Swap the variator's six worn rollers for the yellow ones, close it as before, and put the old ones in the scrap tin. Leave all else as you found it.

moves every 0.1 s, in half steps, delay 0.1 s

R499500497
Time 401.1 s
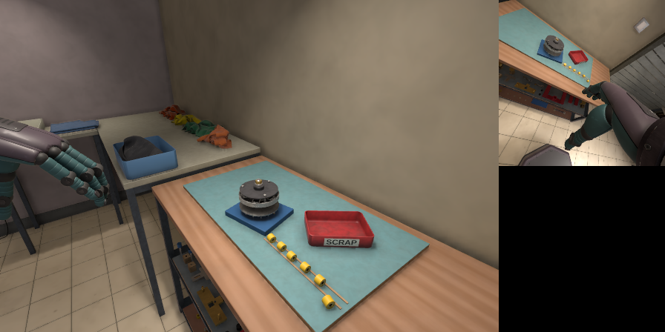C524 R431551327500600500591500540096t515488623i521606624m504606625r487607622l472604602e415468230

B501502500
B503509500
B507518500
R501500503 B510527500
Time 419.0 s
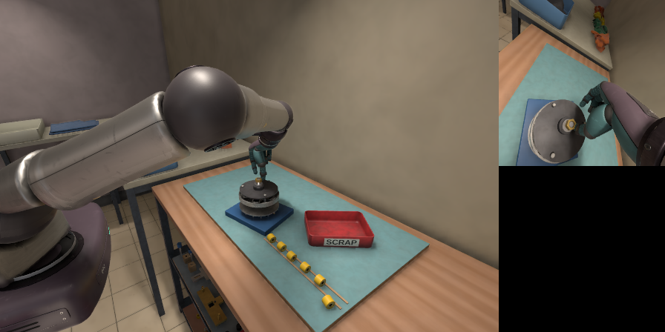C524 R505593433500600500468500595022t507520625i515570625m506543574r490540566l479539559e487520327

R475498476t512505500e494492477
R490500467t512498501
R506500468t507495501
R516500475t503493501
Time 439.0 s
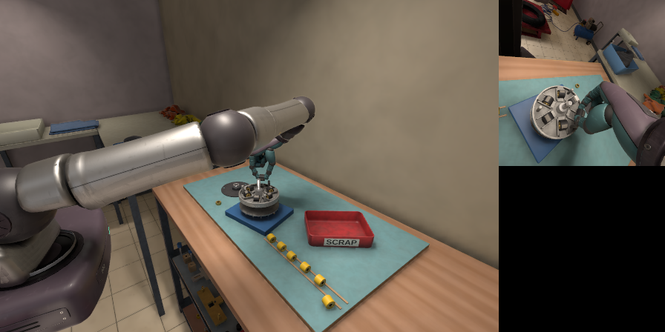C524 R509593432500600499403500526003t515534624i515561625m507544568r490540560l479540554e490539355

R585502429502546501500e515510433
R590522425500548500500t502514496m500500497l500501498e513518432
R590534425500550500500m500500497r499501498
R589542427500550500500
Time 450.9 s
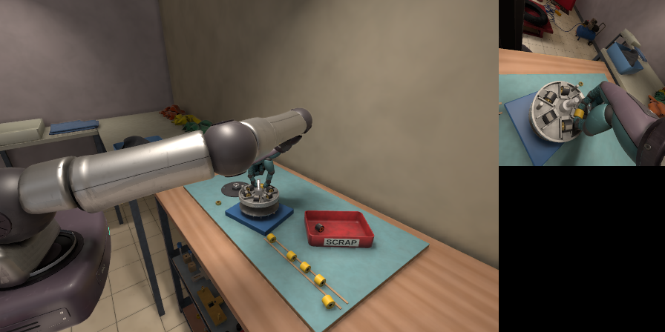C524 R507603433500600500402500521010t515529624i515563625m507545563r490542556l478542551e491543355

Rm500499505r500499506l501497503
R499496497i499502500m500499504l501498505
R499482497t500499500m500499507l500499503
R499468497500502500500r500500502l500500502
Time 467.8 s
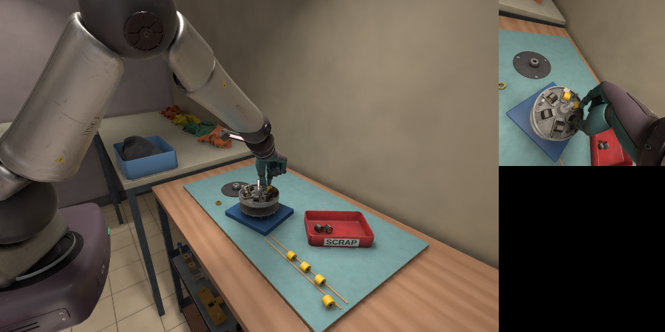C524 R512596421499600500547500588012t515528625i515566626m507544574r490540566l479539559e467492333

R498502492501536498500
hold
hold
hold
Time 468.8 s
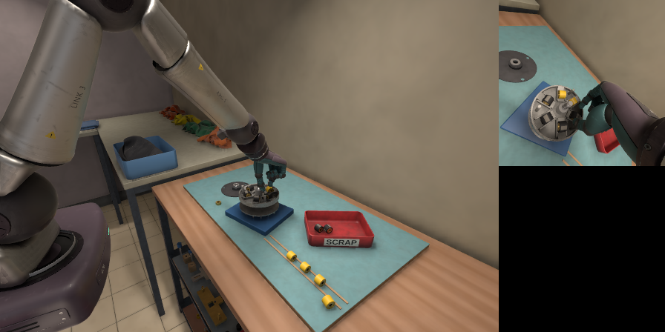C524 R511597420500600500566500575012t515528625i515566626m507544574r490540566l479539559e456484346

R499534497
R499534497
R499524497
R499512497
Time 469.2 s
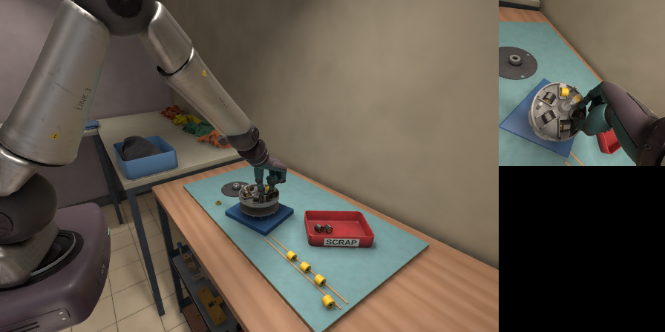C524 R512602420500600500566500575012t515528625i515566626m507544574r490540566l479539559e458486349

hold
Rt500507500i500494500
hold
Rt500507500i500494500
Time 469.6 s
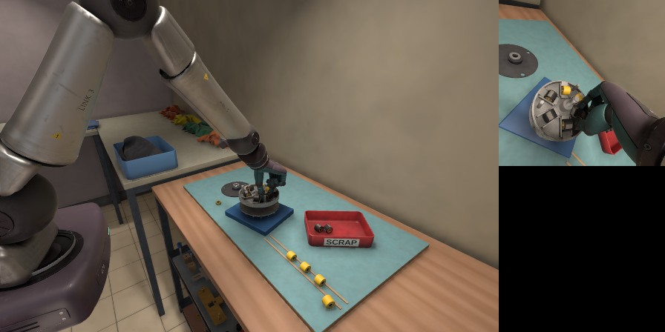C524 R512604419500600500566500575011t515529625i515565626m507544574r490540566l479539559e458487350

Rt500503499
Rt500508498i501492498m500500499r500500499
Rt501513496i502487496m500500497r500500497l500500498
R499496497t502516495i503484494l501500497
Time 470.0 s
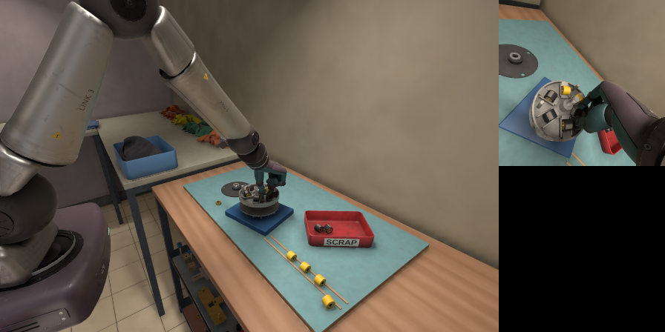C524 R512603420500600500566500575005t515533625i515562626m507544574r490540566l479539559e458487350

R499480497m500500497r500500497
R499462497t502517494i503483494m500500497r500500497l501501497
R505442496500498500500m500500497r500500497
R517436489500494500500m500500497r500500497l500500498
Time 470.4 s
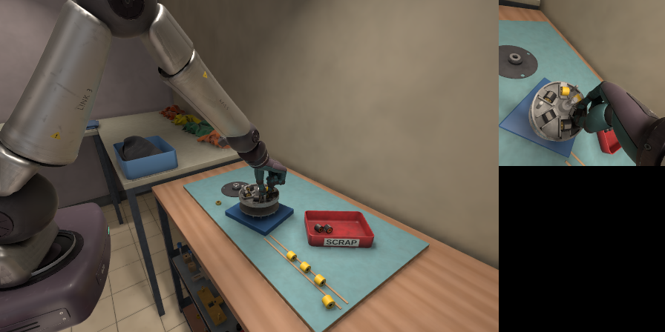C524 R512601419500600500566500575004t515534625i516560626m507544571r490540562l480539556e458486348

R544454476500484500500m500500497r500500497l500500498
R573478462500476500500e578556391
R598504449500470500500t501516495m500500497r500501498l500501498e602592378
R609518443502466501500e605616380
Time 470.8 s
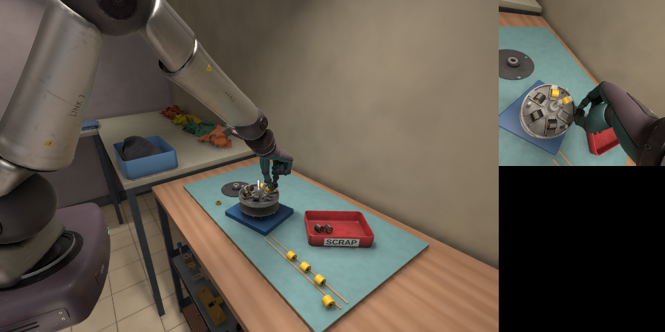C524 R517594417500600500561500580003t515534625i516560626m507544567r490540559l479540553e462488336

R613530440502466501500m500500497r500501498e597630392
R613536440503464499500
R612542442501464498500t502516495m500501498r499501499l500501499
R608546444501464498500
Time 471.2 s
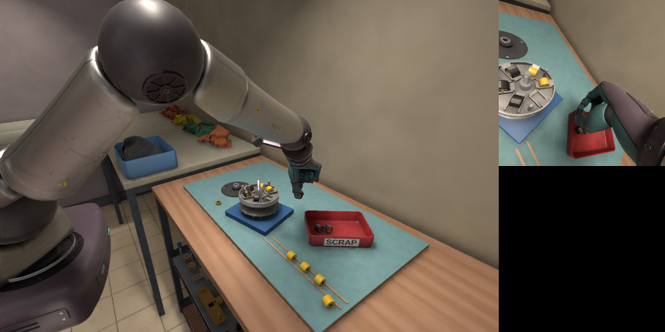C524 R536598408499600500544501590004t515534625i516560626m507544564r491541557l479540552e479507318

R602548447501466498500
R591550452500468500500r500502499l500501499
R570546462500474500500
R548540474500480500500
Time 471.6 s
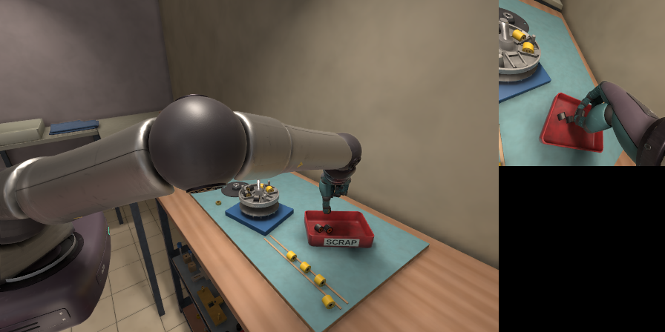C524 R553606399500600500526500597004t515534625i516560626m507545563r490542556l478541551e488529313

R524526485
hold
hold
hold
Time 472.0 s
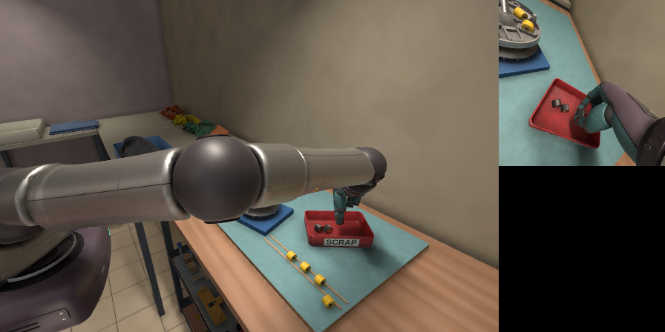C524 R559611396499600500517500599004t515534625i516560626m507545563r490543556l478542551e491538315

hold
R500510500
R500524500
R498538499
R498544499
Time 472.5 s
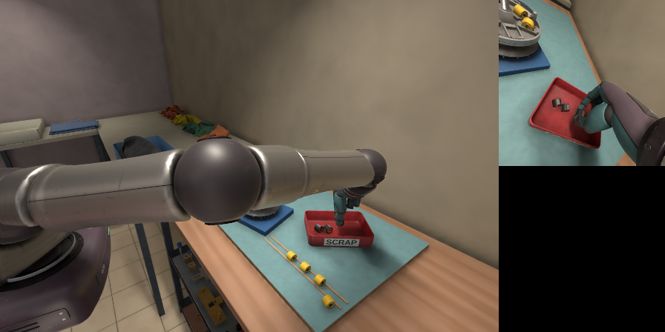C524 R560613396499600500517500599004t515534625i516560626m507545563r490543556l478542551e491539315

R498540499
R498534499t502512496i501488496
R498522499t501504499i501496499
Rt500499500i500501500
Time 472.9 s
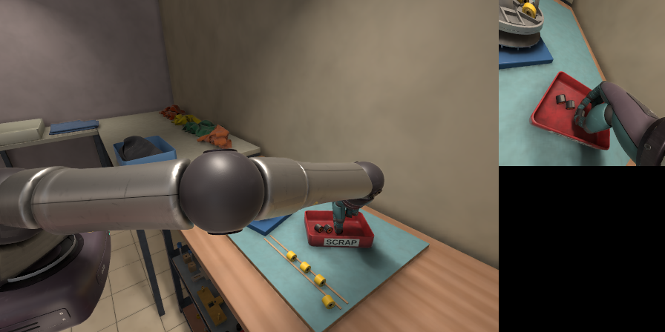C524 R560619396499600500517500599004t515534625i516560626m507545563r490543556l478542551e492542316

Rt500497500i500503500
Rt500495500i500505500
Rt500494499i499506499m500498503r500498504l500498504
Rt500496500i499503500m500499504r500499503l500499503
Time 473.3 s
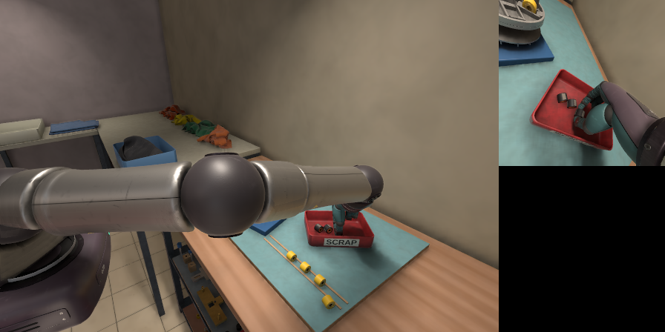C524 R560621396500600500517500599009t515531625i516563626m507545563r490543556l478542551e492543316

Rt500499500m499499508r500498507l501498506
R498494499i500499500m500498505r500500504l500500503
R498478499m500500506r500500504l500500503
R495460497500496500500m500500504r500500502l500500502
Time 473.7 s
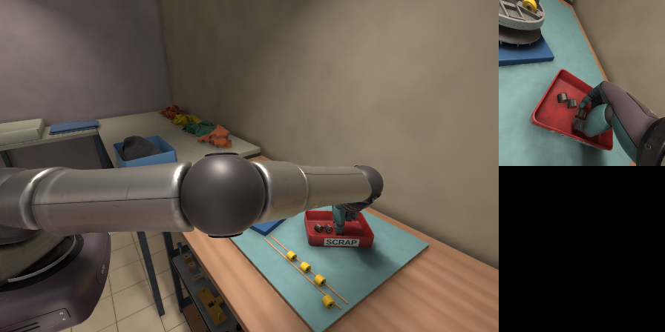C524 R560621396500600500517500599013t515527625i515567626m506543570r490541562l478540556e492543316

R477446487500486500500r500500502
R457442474500472500500e487476465
R435452460500462500500r500500502l501500501e482480447
R421464453500456500500r500499501e478486438
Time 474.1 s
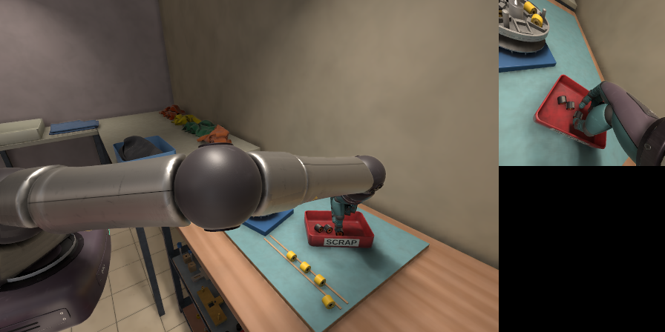C524 R557614394500600500511500599012t515528625i515566625m506543573r490541564l478540558e491539313

R412478447500454500500r500499501
R409488445500452500500r500499501l500499501
R407498444500452500500
R409504445499452502500
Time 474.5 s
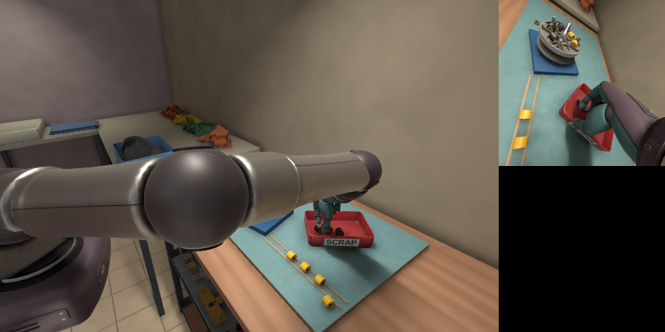C524 R544609386500600500485500599012t515528625i515566625m506543573r490540566l479540559e487537302

R411514446501454503500
R416522450501456503500
R433530461502462501500e489524466
R454534475500470500500
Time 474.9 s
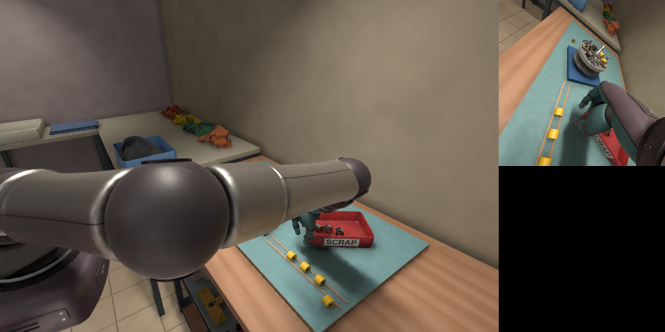C524 R529611377500600500460500592012t515528625i515566625m506543573r490540566l479539560e483536294

R475526486
R489514495499490502500
hold
hold
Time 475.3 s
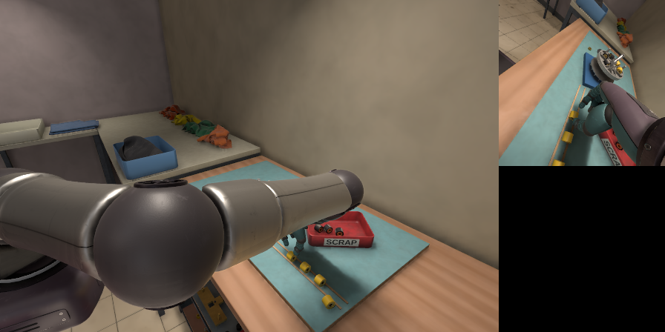C524 R524616374500600500448500586012t515528625i515566625m506543573r490540566l479539560e482540291

hold
hold
R497512501500496500500
R497524501500492500500
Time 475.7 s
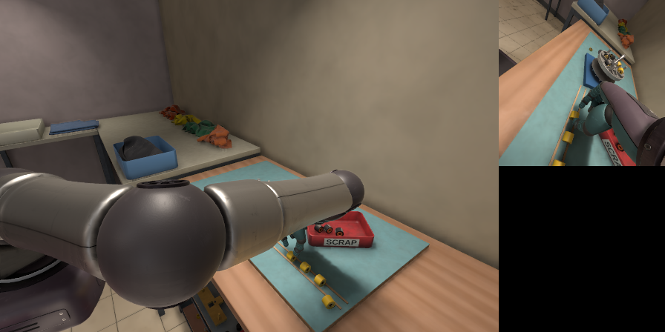C524 R524616374499600500447500585012t515528625i515566625m506543573r490540566l479539560e483540292

R497534501500492500500
R498534499
R498524499
hold
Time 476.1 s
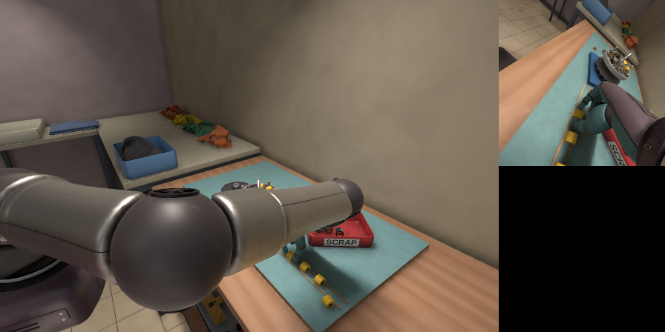C524 R523621374499600500444500583012t515528625i515566625m506543573r490540566l479539560e484543293

hold
Rt500506500i500495500
hold
Ri500495500
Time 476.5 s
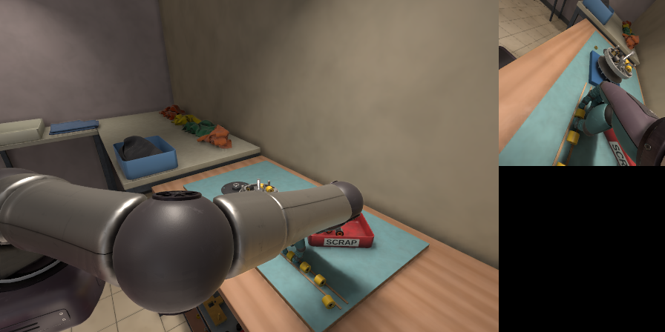C524 R523622374499600500444500583009t515530625i515564626m506543573r490540566l479539560e484543293

Rt500505500i501494500
Rt500503499i500496499
Rt501509497i502491497m500500499r500500498l500500498
Rt501514495i502487495m500500497r500500497l501500497
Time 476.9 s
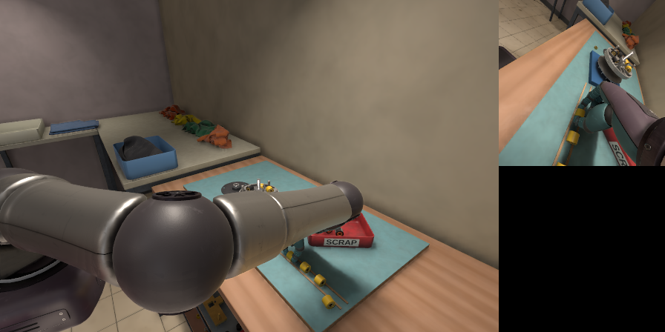C524 R523622374499600500444500583005t515532625i515561626m506543574r490540566l479539560e484543293

Rt501515495i502487495
R497494501t501515495i502486495m500500497r500500497l501501497
R498478503501506498500m500500497r500500497
R496460507501514498500m500500497l501500498
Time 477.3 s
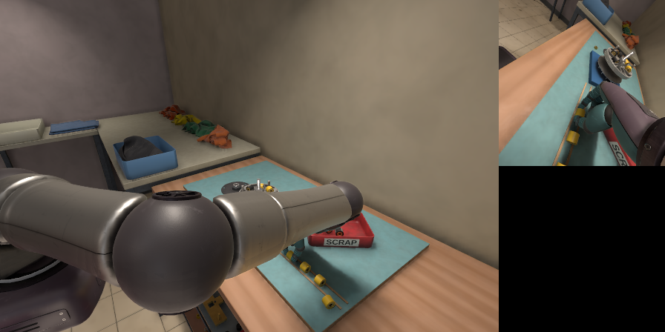C524 R523622374499600500444500583003t515534624i516560625m507543570r490540563l479539556e484543293

R494446520500526500500m500500497r500500497l500500498
R488440533500538500500
R485442548500546500500m500500497r500500497l500500498
R483444556500550500500
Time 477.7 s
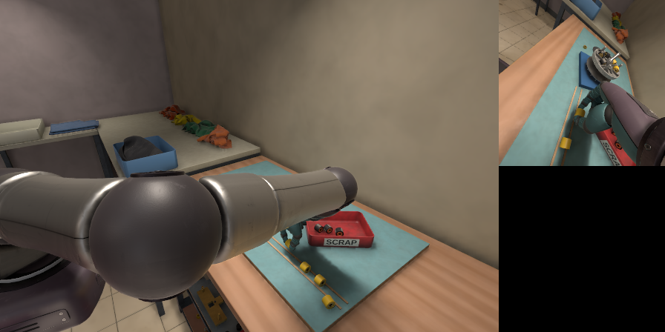C524 R523614378500600500458500591003t515534624i516560625m507544567r491540559l479540554e482537291

R482448560500550500500m500500497r500501498l500501498e485438509
R481452562500550500500
R482454564500550500500
R482456564501552498500t502515495m500501499r499501499l500501499
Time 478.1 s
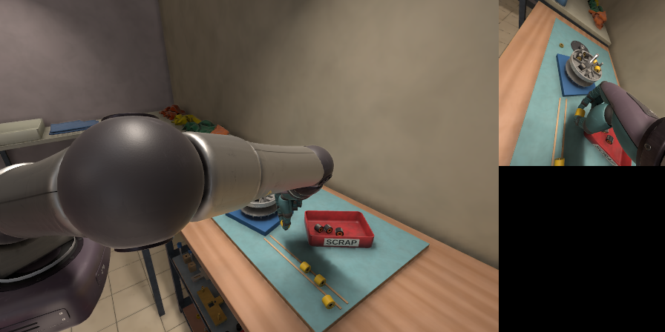C524 R520605387500600499485500599003t515534624i516560625m507544564r491541557l479541552e479527293

R481458566501552498500
R481460566501552498500
R479462568502550501500m500501499r500502499
R478466570500550500500
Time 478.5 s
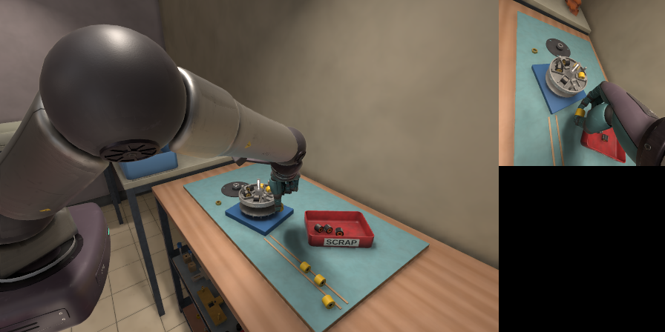C524 R517599398500600499514501599004t515534624i516560625m507545563r490541556l478541551e476512301

R477470571500550500500
R479474572501550498500
R479482572501552498500
R480494571501550498500
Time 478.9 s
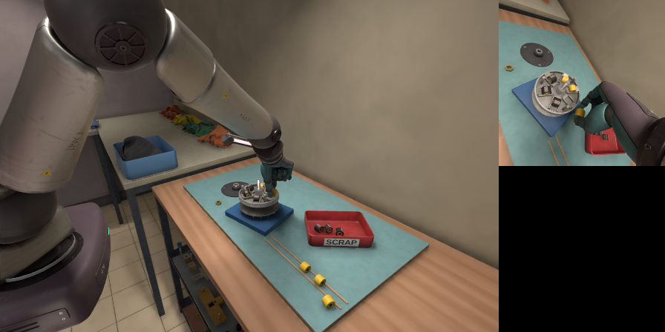C524 R514595410499600499542501591004t515534624i516560625m507545562r490543556l478541551e469496318

R484512557501548498500
R489524538501540498500
R495520518501528498500
hold
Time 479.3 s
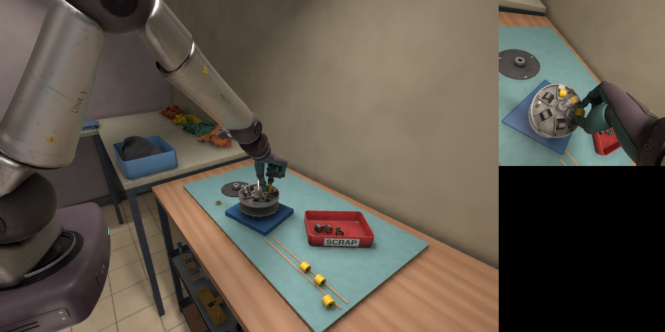C524 R512597419499600500563501577004t515534624i516560625m507545562r490543556l478541551e459486342

hold
R499500497
hold
hold
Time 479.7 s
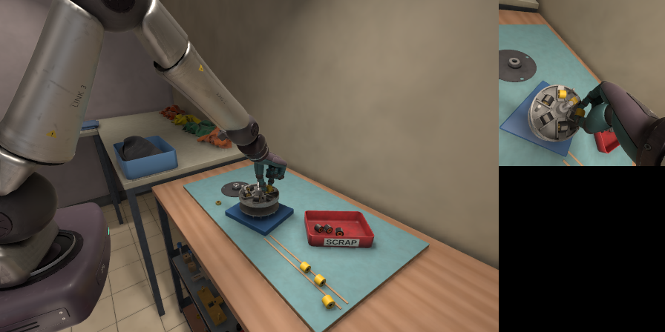C524 R512598420500600500567500575004t515534624i516560625m507545562r490543556l478541551e456484347

R499506497
R498514496500502500500
R498520496
R498520496
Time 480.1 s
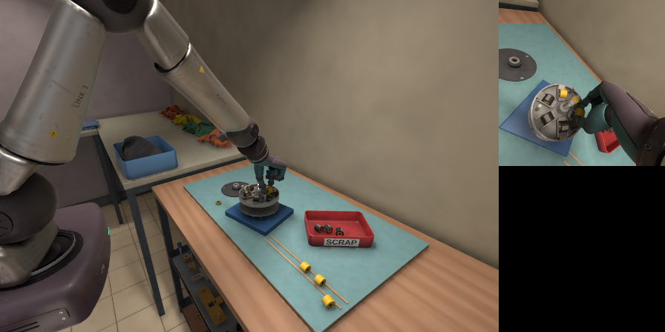C524 R512600420500600500567500574004t515534624i516560625m507545562r490543556l478541551e456485348

R499520497
R499518497
R499514497
hold
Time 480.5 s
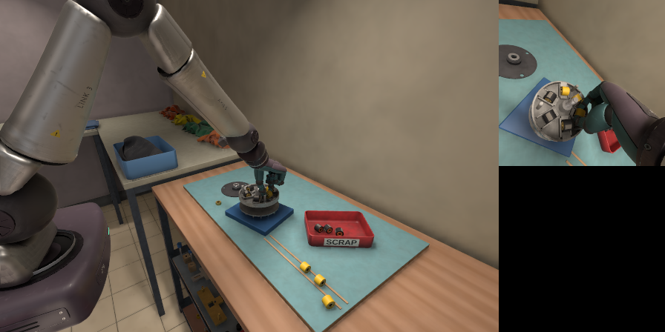C524 R512603419500600500567500574004t515534624i516560625m507545562r490543556l478541551e457486351

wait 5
R501500496
hold
hold
hold
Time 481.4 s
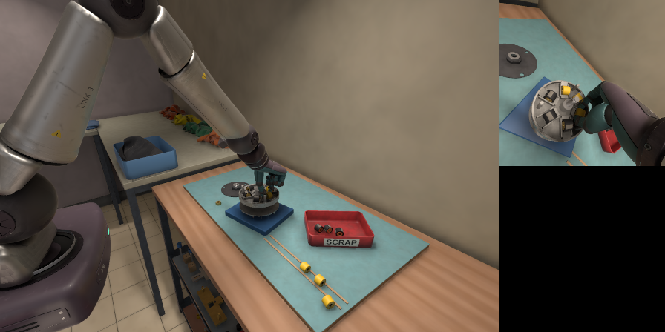C524 R512604419500600500567500574004t515534624i516560625m507545562r490543556l478541551e458486351

hold
Rt501507498i501493498
Rt500501500i500499500
Rt500498500i500502500
Rt500496500i500504500
Ri500504500
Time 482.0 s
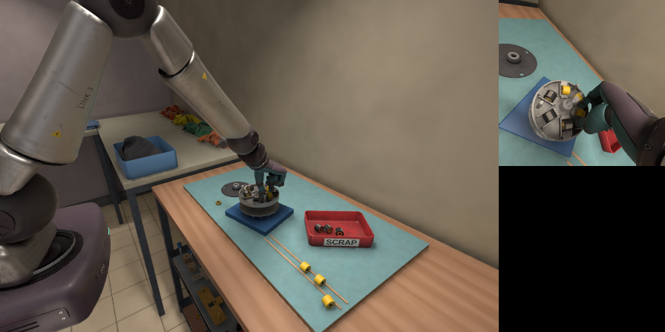C524 R512604419500600500567500574006t515532625i515561625m507545562r490543556l478541551e458486351

hold
R498498499
Rt500499500
R498488499
